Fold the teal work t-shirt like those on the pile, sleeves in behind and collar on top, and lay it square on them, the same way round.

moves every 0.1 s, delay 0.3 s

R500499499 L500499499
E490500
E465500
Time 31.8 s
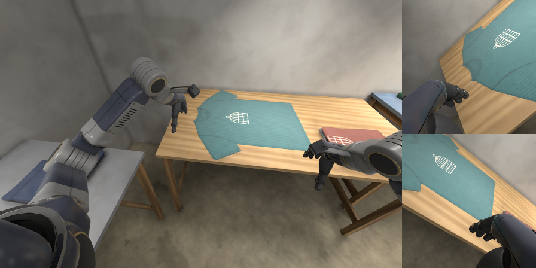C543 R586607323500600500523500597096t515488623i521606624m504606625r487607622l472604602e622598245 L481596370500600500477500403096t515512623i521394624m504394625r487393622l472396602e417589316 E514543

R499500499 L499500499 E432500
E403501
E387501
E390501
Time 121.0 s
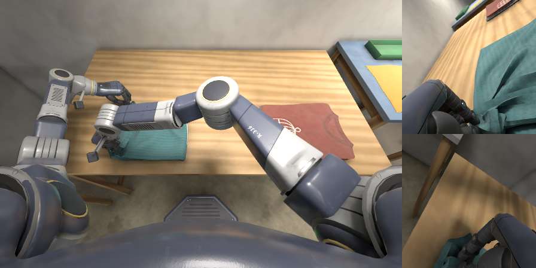C562 R416652311509600498403510521000t514536624i522550625m509552627r487547621l472549609e512576306 L416652368523597509410525464000t515460625i522449626m502453625r487453622l472451609e402602285 E500562

hold
hold
hold
hold
R501499499
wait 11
R501501499500499499500t505533485i497481491m496488494r500501500l500501500 L500500499t504465482i497520490m503509495r500499500l500499500
R500502499t503519492i498493496m495497496r499509501l497508501 L499502499501499499500t502481491i498508496m501499498r499492501l499493501
R500502498t501496499i499513500m498512499r499521501l499520501 L500502499t500506499i499489500m501483501r499481501l498481501
R500502498t501483501i500523500m499521500r499524501l501524500 L500502498500500500500t500521500i499481500m500475501r499474501l500479500
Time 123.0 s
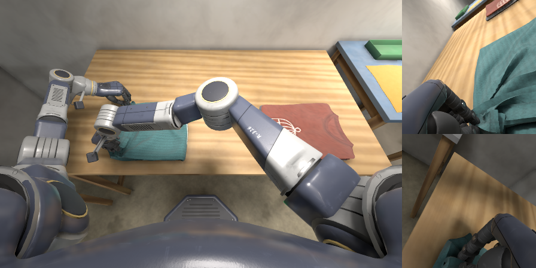C562 R416652311510599498403510521000t514536624i522550625m508552627r487547621l472549609e512576306 L416652368523597509410524464000t515460624i522448626m502453625r487453622l472451609e402602285 E500562

R500502499t502480501i500522499m500519499r501514500 L500502499t501524501i500481500m501481500r501483499l501484499
R500502500t501486501i500513500m499511500r501509499l502509499 L500501499t500516500i500486499m502488499r501491498l501491499
Rt500496500 Lt500505500i500495499r501497499l501494500
R500499499 L500499499l501496500
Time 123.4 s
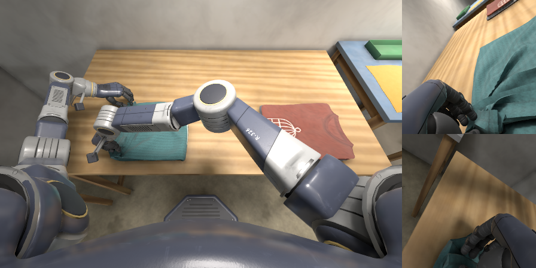C562 R415653311511599498403511520032t515524624i521570625m504571626r487571622l472573610e511577305 L415654368524597509410525464030t515476624i521431626m503431626r486428623l471429610e402602285 E500562

R500498498 L500498499
R500497498i500499500 L500497499t500499500
R499496499 L500495498
R499494499 L499494498e496495500
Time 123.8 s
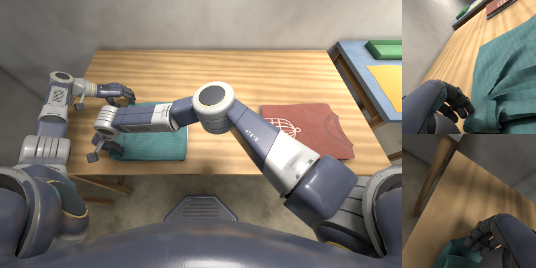C562 R415654311510599498403511521040t515519624i521575625m504575626r487575621l473576610e510578304 L415654368524597509410525464040t515481624i521426625m505426625r487426622l473423609e402602286 E500562

R499491499 L499492498
R499488499 L499488499
R500485499 L500484499
R502482499 L501481498
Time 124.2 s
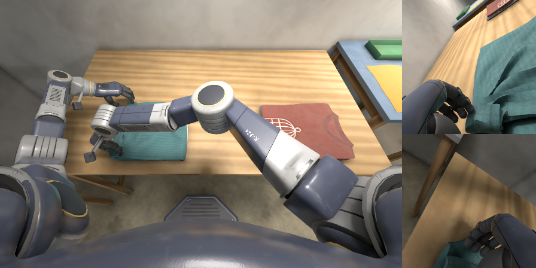C562 R414651311510599498403511521040t515519624i521574625m504575626r487575621l473576610e510577304 L414651368523597509410525464040t515480624i521426625m505426625r487426622l473423609e400601285 E500562

R504479499 L503479498
R506478499e506486506 L506477499
R510479499e508486508 L510479499
R512482499e512488509 L512483499
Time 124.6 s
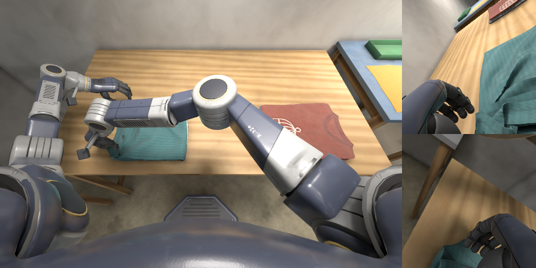C562 R414644311510599498403511521040t515519624i521574625m504575626r487575621l473576610e511573306 L414644368523597509410525464040t515480624i521426625m505426625r487426622l473423609e399600284 E500562

R509490499 L509490498
hold
L501499499
hold
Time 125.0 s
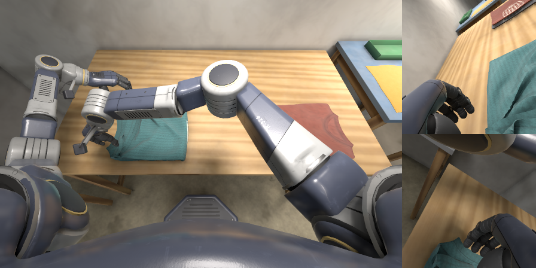C562 R418637311510599498403510521040t515519624i521574625m504575626r487575621l473576610e515567310 L417637368523597509410525464040t515480624i521426625m505426625r487426622l473423609e398600283 E500562

hold
R502499499
R504498499 L503498499
R507497499501500501500 L506498498500501501500
R512497499501499502500 L512497498500502502500
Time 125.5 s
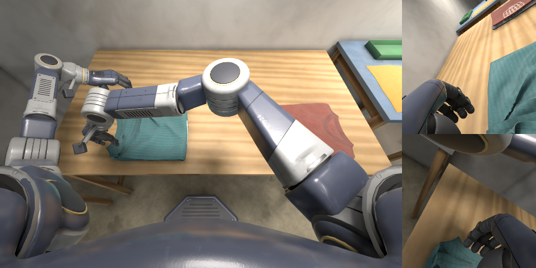C562 R418637311510599498403511521040t515519624i521574625m504575626r487575621l473576610e515568310 L418637368524597509410525464040t515480624i521426625m505426625r487426622l473423609e398600283 E500562

R518495498 L519495498499503503500
R526494498500499502500 L526494498499504503500
R532494498501498503500e533494515 L532493498499504504500e503498506
R536494498501497504500e538493514 L536493498499505505500
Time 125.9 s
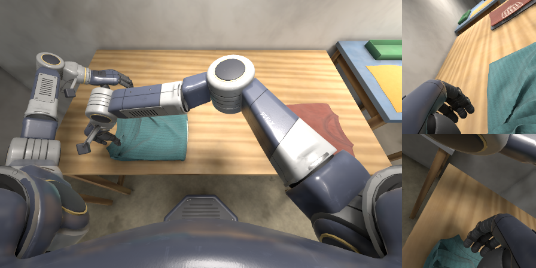C562 R422636311509600499402509520040t515519624i521574625m504575626r487575621l473576610e521566313 L421636368522597509409523466040t515480624i521426625m505426625r487426622l473423609e399600283 E500562

R538495498501497504500e540495512 L538494498499505505500
R539497498500497503500e539499509 L539496498498505505500
R539498498500498503500e539500506 L539497498498505505500
R538499498500498503500e541499504 L539498499499505505500
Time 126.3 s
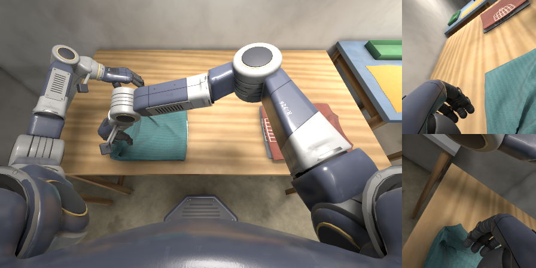C562 R435634310504600500401504517040t515519624i521574625m504575626r487575621l473576610e538564319 L435634367516599505405517472040t515480624i521426625m505426625r487426622l473423609e400600286 E500562

R538501498500497503500e540502501 L539500498500505505500
R539503499500498503500e542501499 L538502498499504505500
R539504499501498502500e540503496 L539503498499504505500
R538506498500498502500e540503494 L539506498499504506500
